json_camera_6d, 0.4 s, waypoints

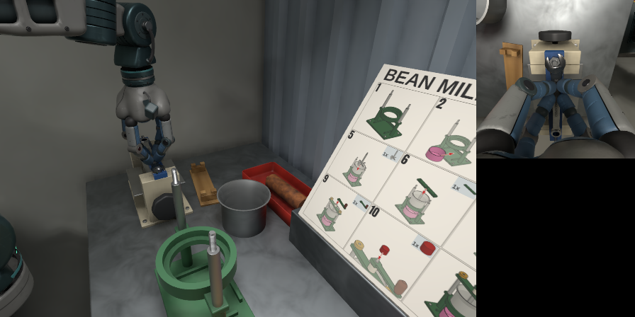R -191 -11 620, 0 86 51, -95 -16 27, 9, tips 0 -11 159, 16 0 159, 0 17 156, -14 0 156. Base. Camera 431, -2 -88 -48
{"arm": {"position": [-0.191, -0.011, 0.620], "rotation": [-0.319, 0.487, -0.813, -0.948, -0.164, 0.274], "gripper": 0.009, "thumb": [0.000, -0.011, 0.159], "index": [0.016, 0.000, 0.159], "middle": [0.000, 0.017, 0.156], "ring": [-0.014, 0.000, 0.156]}, "base": [0.000, 0.000, 0.000]}

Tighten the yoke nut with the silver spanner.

{"arm": {"position": [-0.173, -0.013, 0.624], "rotation": [-0.667, 0.400, -0.629, -0.745, -0.329, 0.580], "gripper": 0.000, "thumb": [0.000, 0.015, 0.142], "index": [-0.021, 0.000, 0.133], "middle": [0.000, -0.013, 0.136], "ring": [0.015, 0.000, 0.136]}, "base": [0.000, 0.000, 0.000]}
